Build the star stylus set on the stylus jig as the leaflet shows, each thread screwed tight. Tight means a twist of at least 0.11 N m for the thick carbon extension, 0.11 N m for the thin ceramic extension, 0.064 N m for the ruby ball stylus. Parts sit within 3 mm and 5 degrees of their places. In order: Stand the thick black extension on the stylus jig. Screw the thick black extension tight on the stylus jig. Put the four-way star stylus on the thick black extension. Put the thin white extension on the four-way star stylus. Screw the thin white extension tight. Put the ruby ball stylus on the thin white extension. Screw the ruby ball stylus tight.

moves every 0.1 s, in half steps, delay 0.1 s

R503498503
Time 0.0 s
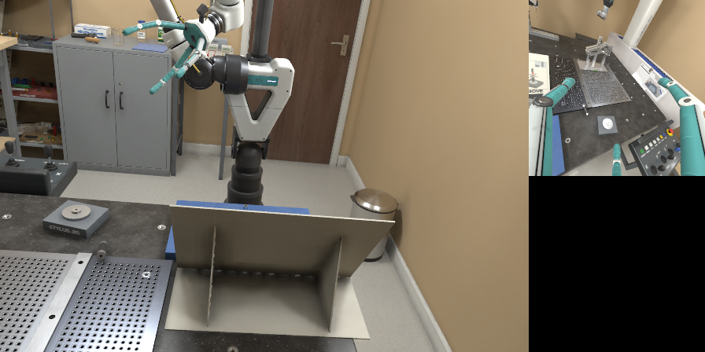C527 R439569518444542429423504563175t500404700i583548700m417548700e408509612

B502495500
B506483500
B511468500
B515457500
B517451501
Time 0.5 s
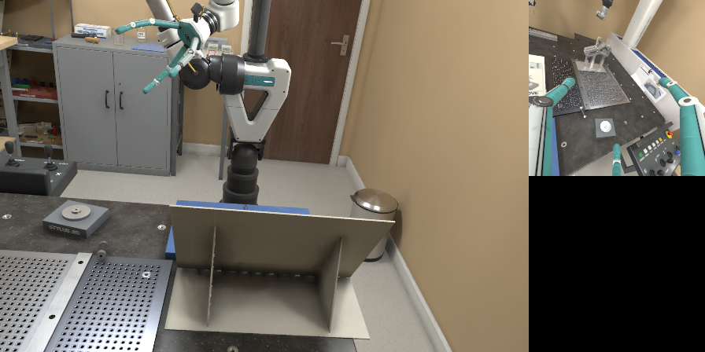C527 R433568513443542429423503563175t500404700i583548700m417548700e401510609

B517454501
B513464500
B508479500
hold
hold
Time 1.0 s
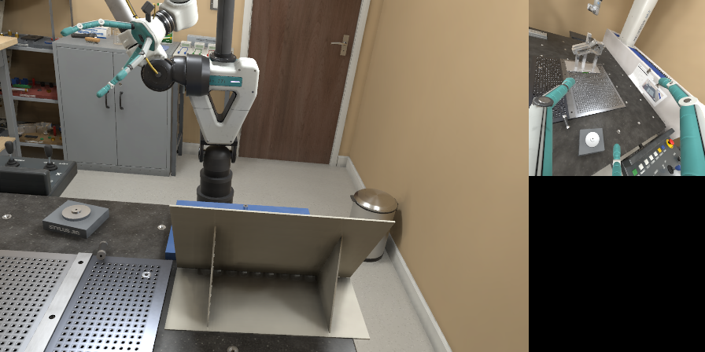C527 R409570503445543429423505563175t500404700i583548700m417548700e381509598

hold
hold
hold
hold
hold
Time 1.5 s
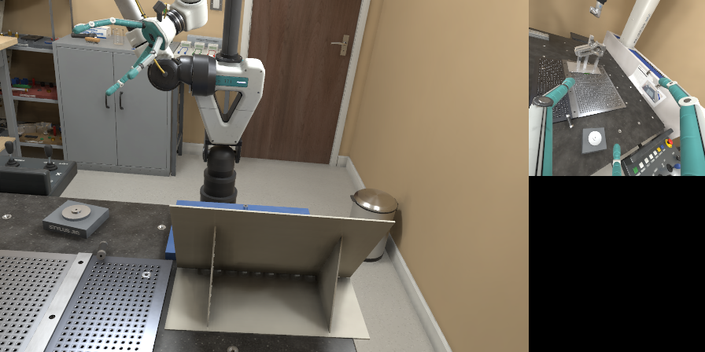C527 R414569504444542429423504563175t500404700i583548700m417548700e383508598

hold
hold
hold
R503498503 B500500500
R497496503499502497500
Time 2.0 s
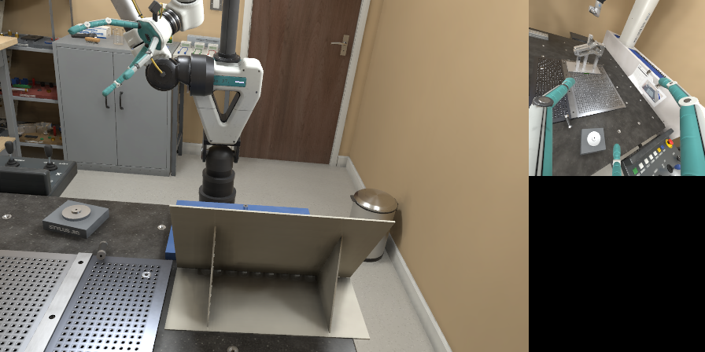C527 R413569503444543429423504563175t500404700i583548700m417548700e382509598

R489496502498504495500
R478492502498508489500
R466490504496514483500e466524517
R454490504494518476500e457530524
R440490505492522471500e446538529
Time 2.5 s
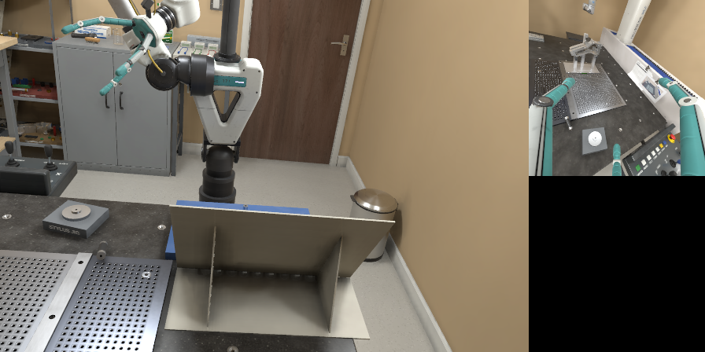C527 R409568503443545431426510567175t500404700i583548700m417548700e378511599

R430492505492526465500e437550530
R418498507492530459500e428560531
R412504507492532454500e422572530
R405514507491534450500e418582529
R404526506493536444500e416592524
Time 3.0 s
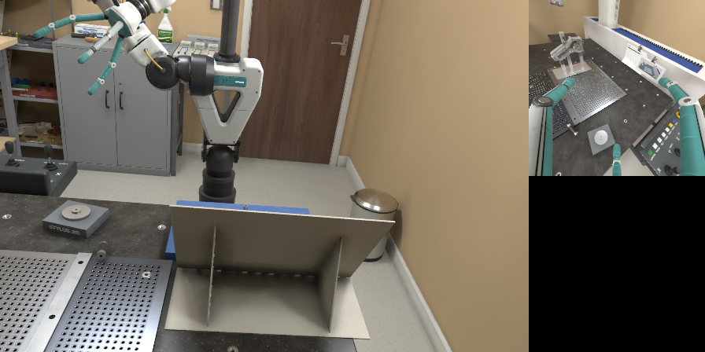C527 R393569505445557439446532578175t500404700i583548700m417548700e366521605

R404540504495536440500e416604519
R410552500496536437500e415614510
R418568497500536434500
R430582488504534433500
R444596479508532433500e430636471
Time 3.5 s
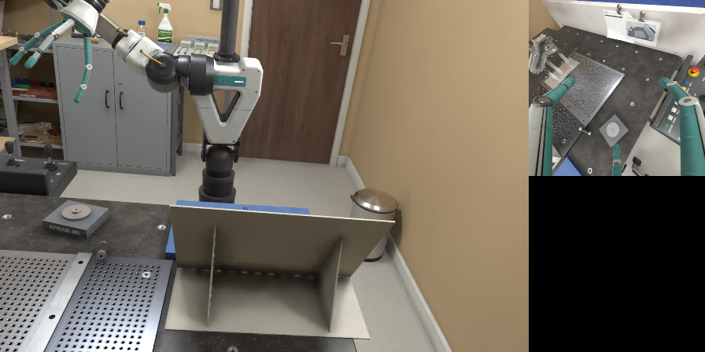C527 R375580505461577449486549586175t500404700i583548700m417548700e349541609

R465604469512528434500e438638455
R485612460516524435500e446638439
R507614453519520439500e457632426
R529614445522516442500e470626410
R553610439526512448500e483612399
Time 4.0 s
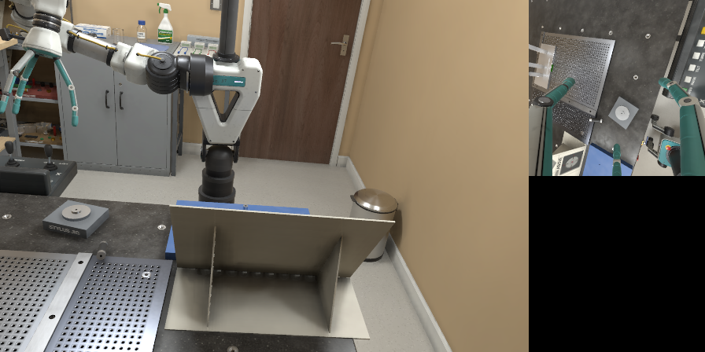C527 R371604499494592462524538589175t500404700i583548700m417548700e337568600

R572604435529508453500e496594387
R587596435531506463500e507576381
R598584434531502469500e519562377
R605572437532500478500
R608562441532498484500e539538369
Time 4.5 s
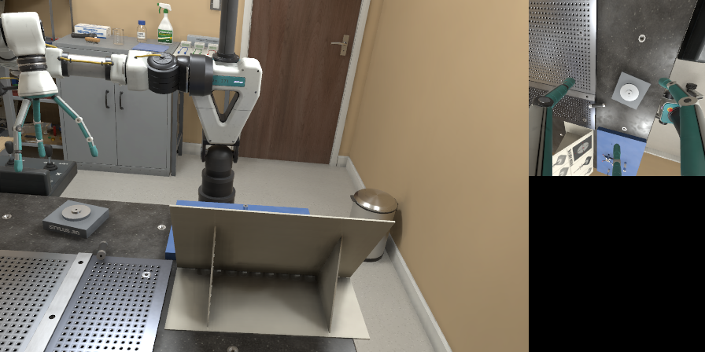C527 R388624487521596482535509593175t500404700i583548700m417548700e336588576

R608550447531498492500e544508378
R602536451528498500500e549480388
R594526456523498507500e553466394
R583518461521498512500e557458402
R571512465518500515500e557456412
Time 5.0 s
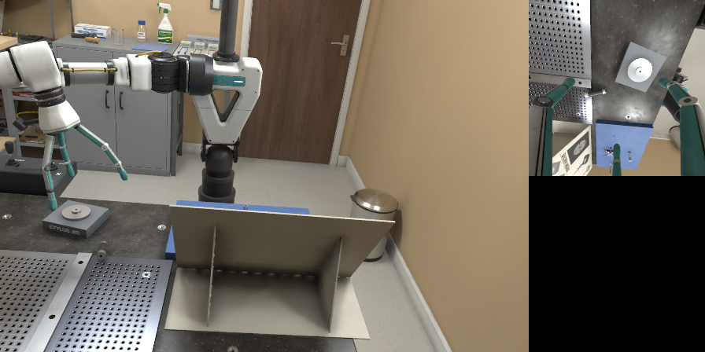C527 R407633478525597501534490593175t500404700i583548700m417548700e346590550

R561504470516502519500e557452423
R549496472513504522500e559446430
R540492474510504523500
R530488477506506524500
R520486480504506523500
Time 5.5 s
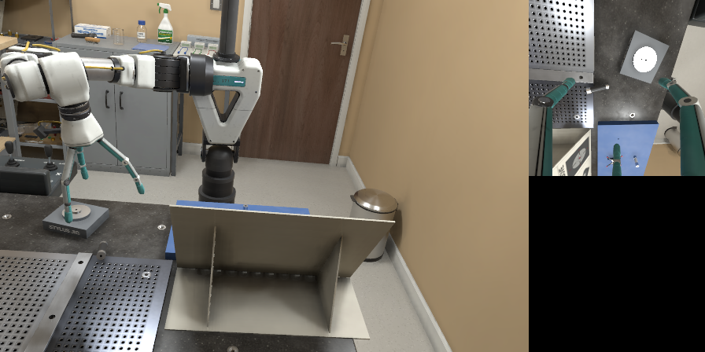C527 R418635471511598513538483591175t500404700i583548700m417548700e358580534

R515484482503506520500
R510482485502506518500
R506484489501506515500
R505484493499504513500
R503488497
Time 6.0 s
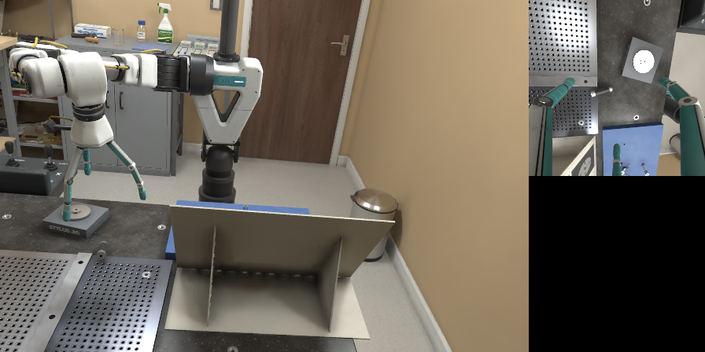C527 R420633467500599515543486589175t500404700i583548700m417548700e366576526

R503492499
hold
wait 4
R503494503
hold
hold
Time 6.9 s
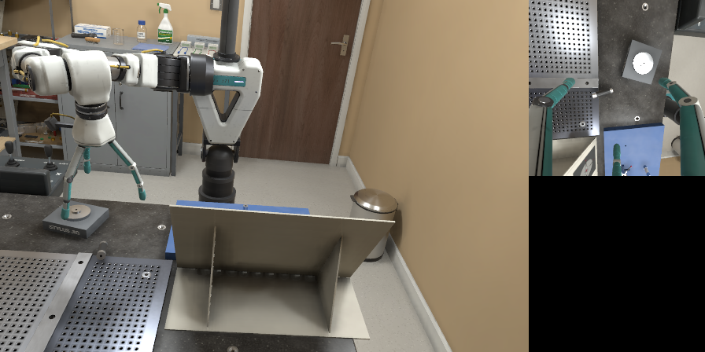C527 R420631467496599515544488589175t500404700i583548700m417548700e368574525

R502496505
hold
hold
Re505450510
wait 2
R504506495503504503500t500505500i496498500m504498500
R505516487507508505500t500510500i491495500m509495500
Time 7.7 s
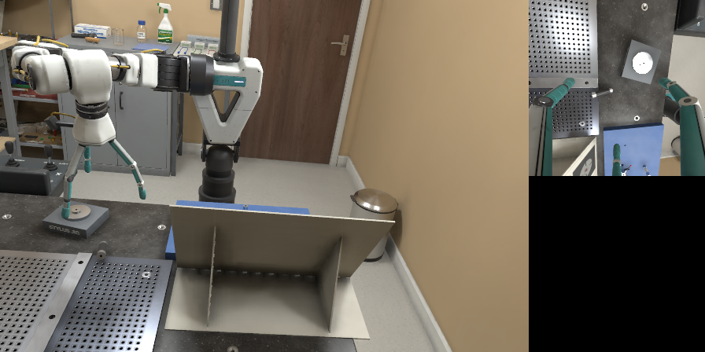C527 R420631467497599515544488589175t500404700i583548700m417548700e368574525

R508534473514514508500t500512500i490494500m510494500
R510550463520520510500t500511500i491495500m509494500e558508454
R511562459525526514500t500511500i490495500m510495500e578510442
R511568459528528517500t500511500i490495500m510495500e589516440
R511570466529530520500t500511500i491494500m510495500e598524439
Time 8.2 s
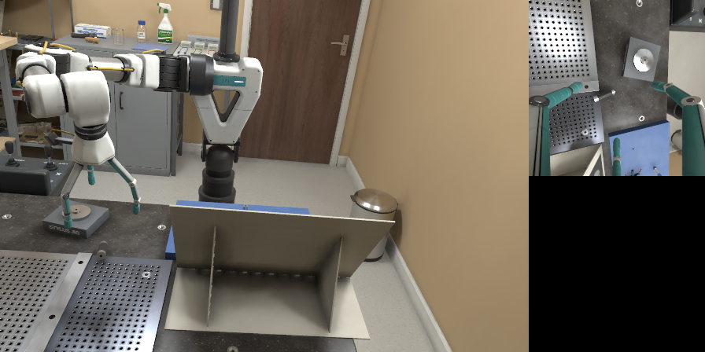C527 R421638462494596526554481582146t500421700i569540700m431540700e376575518

R508566473526530521500t500511500i491494500m509494500e599524441
R504554484523526519500t500511500i491494500m509494500
R503540493517518517500t500511500i490495500m510494500
R503524499t500511500i490495500m510494500
R502512501504506506500t500511500i490494500m510494500
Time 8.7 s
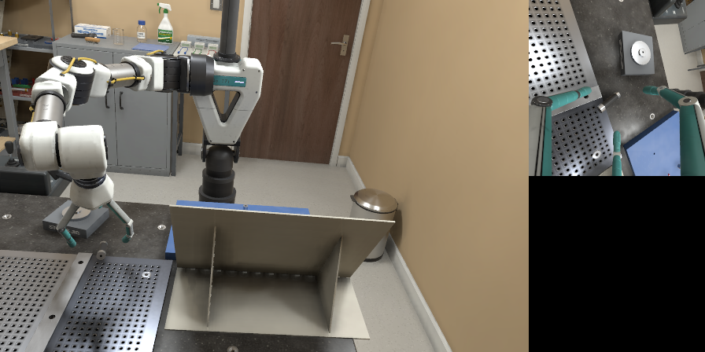C527 R422651458488588545571475566110t500439700i554531700m447531700e394580507

R501502503t500512500i490494500m510494500
R500498504t500512500i490494500m510494500
Rt500512500i490494500m510494500
Rt500512500i490494500m511494500
Rt500512500i489494500m511494500
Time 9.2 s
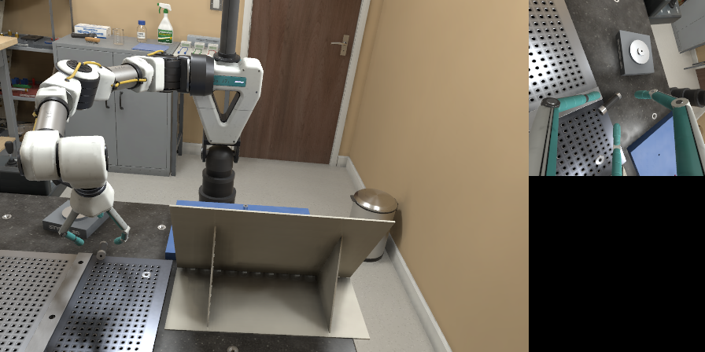C527 R422652458487587547573476564073t500459700i538522700m462521700e396581506

Rt500513500i489494500m511494500
Rt500506500i490494500m505497500
Rt500504500i495497500m505497500
Rt500503499i497498499m504498499
Rt500509498i493496498m510494498
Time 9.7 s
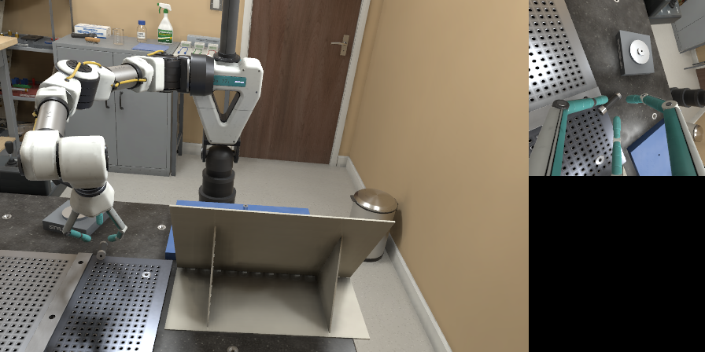C527 R422652458487587547573476564041t500474700i523513700m475514700e396581506

Rt500501500i499500500m501499500
Rt500498501
Ri503502501
R503502503t500501500i500499500m501500500
R504510506t500501500i499499500
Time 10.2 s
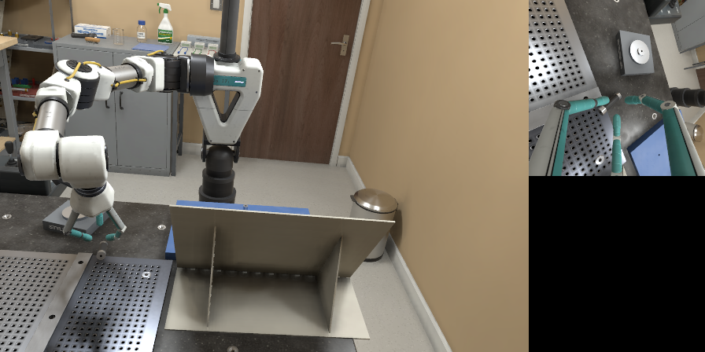C527 R422652458487587547573476564036t500476700i521513699m479512700e396581506

R504520506
R504530506
R505534504500502500500
R505532504
R503528503
